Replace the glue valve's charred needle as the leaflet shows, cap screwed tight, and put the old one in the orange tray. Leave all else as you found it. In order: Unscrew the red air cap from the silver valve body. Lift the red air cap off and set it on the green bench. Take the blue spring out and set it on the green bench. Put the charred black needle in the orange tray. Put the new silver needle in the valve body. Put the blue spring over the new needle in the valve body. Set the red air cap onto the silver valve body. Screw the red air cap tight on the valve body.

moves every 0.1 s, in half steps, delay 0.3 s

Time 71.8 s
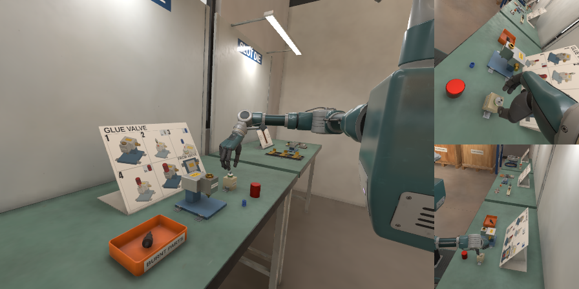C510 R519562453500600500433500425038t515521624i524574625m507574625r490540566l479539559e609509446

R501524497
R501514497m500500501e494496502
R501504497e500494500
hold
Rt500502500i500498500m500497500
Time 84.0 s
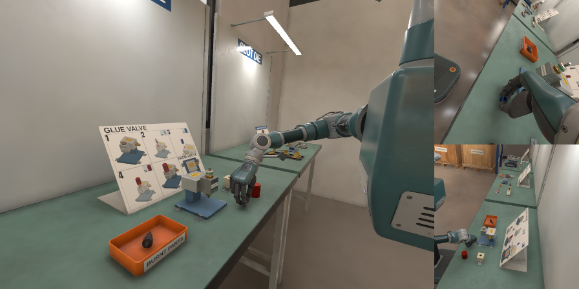C510 R529582414500600500434500425010t516532624i524557626m507557625r490540566l479539560e621512444

Rt502513496i499495498m499495497
Rr500500497
Rt501511497i498493498m500494498r500500497l501501497
Rm500494498
Rr500500497
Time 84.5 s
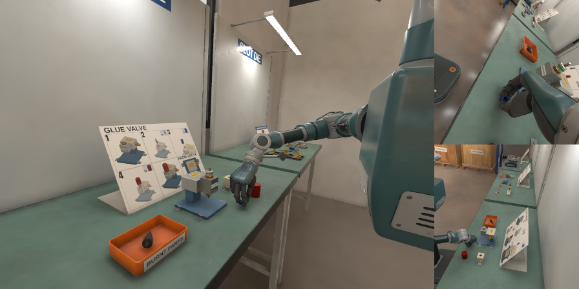C510 R529582415500600500434500425007t515534624i524556625m506555625r490540564l479539557e621512444

Rr500500497l500500498
R501488497
R501470497r500501497l500500498
R501444497
R501418497
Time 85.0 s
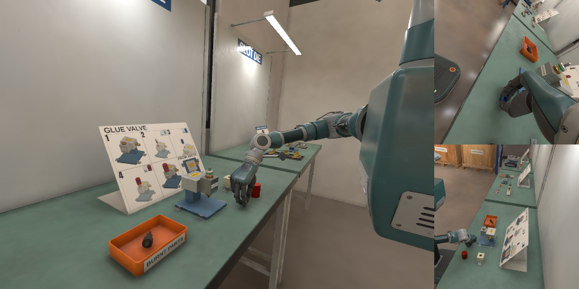C510 R529582414500600500434500425006t515534624i523555626m506555625r490540560l479540554e621512444

R499400496r499501499l500501499
R497390495
R487390494
R473392492r500502499l500501499
R451404487
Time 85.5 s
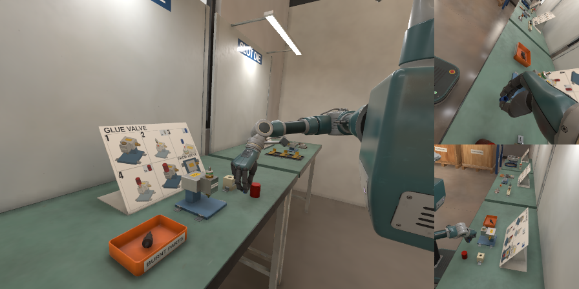C510 R529567415500600500433500425006t515534624i523555626m506555625r490541557l479540552e623509443

R426424479
R409448474e403468514
R400470473
R407484475
R422498477
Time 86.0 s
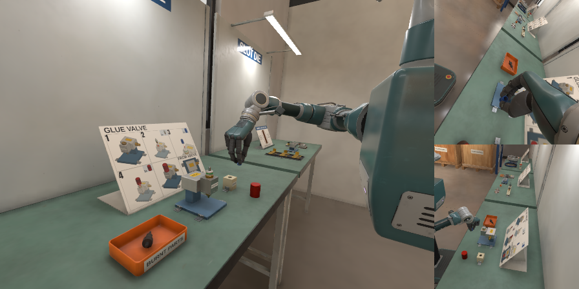C510 R520542412500600500434500425006t515534624i523555626m506555625r490543556l478542551e613505446

R447510485
R470522491
R489522495
R498512497
hold
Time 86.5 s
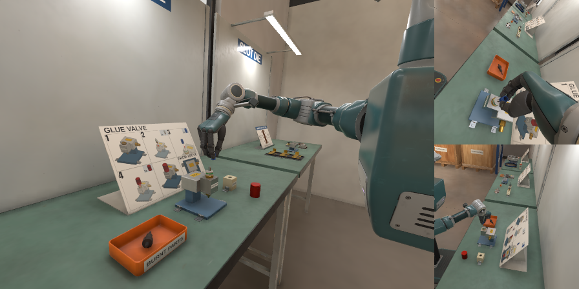C510 R498539407501600500434500425006t515534624i523555626m506555625r490543556l478542551e590501447

R501500497
Rt500511497m500495498
hold
hold
R499506496
R499514496
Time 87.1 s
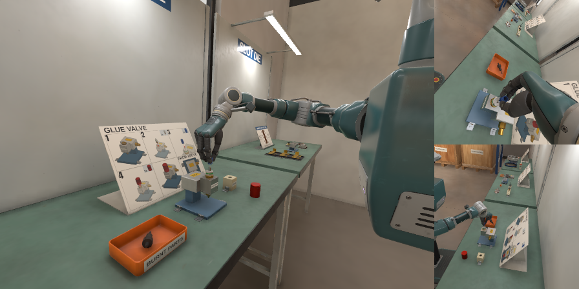C510 R497542407500600500433500425006t515534624i523555626m506555625r490543556l478542551e589502447

R499520496
R501518497
R501518497
R501518497
R501512497
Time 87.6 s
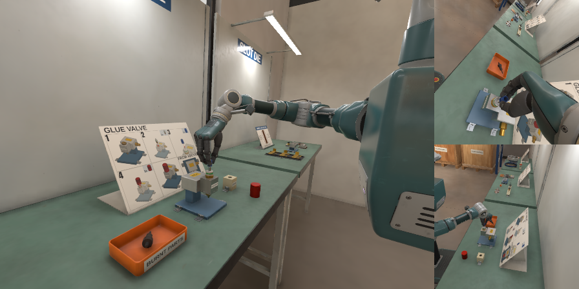C510 R497544407500600500434500425006t515534624i523555626m506555626r490543556l478542551e589503447

hold
hold
Rt500506499i500497499m500497499
Rt500501500i500499500m500499500
Rt500499500i500501500m500501500
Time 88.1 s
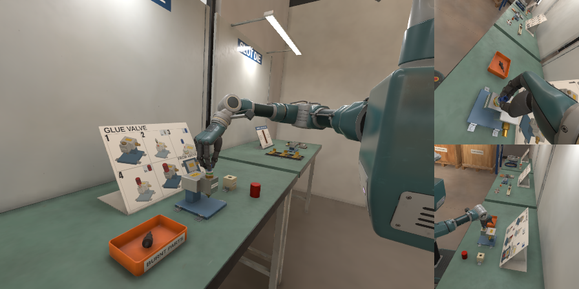C510 R497548407500600500434500425006t515533624i523555626m506555626r490543556l478542551e589504447

Rt500499500i499502500m500502500
Rt500498500i499503500m500503500
Rt500497500i500503500m500503500
Rt500493499i500511499m500511499r500499504l500499503
Rt500495499i500508499m500508499
Rt500499500i500506500m500506500r500498507l501498506
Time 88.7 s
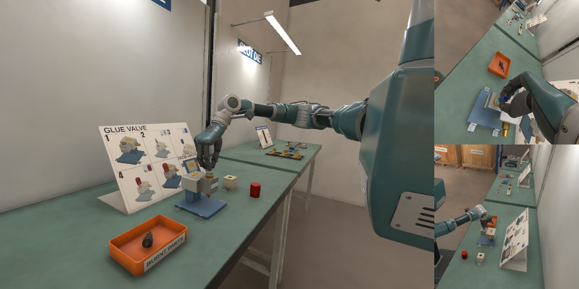C510 R497548407500600500434500425011t515531625i523557626m506557626r490543556l478542551e589504447

Rr500500504l500499503
Rr500501503l500500503
Ri500499500r500500502l500500502
Rr500500502
hold
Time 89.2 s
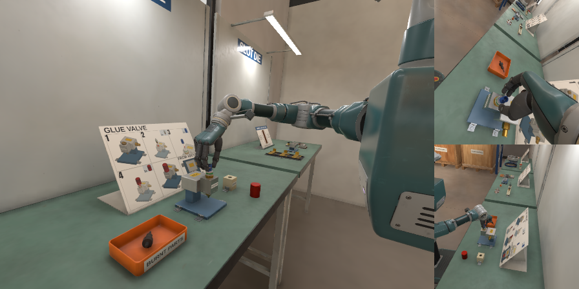C510 R497548407500600500434500425024t515527624i523566626m506566625r490541562l478540556e589504447

Rr500499501l501500501
R501496497t500498500i500502500m500502500r500499501
R501482497t500496500i500504500m500504500
R503464498r500499501l500499501e502478499
R516450506500494500500e512476499
R533450517500486500500
R558468533500474500500t500494500i500506500m500506500
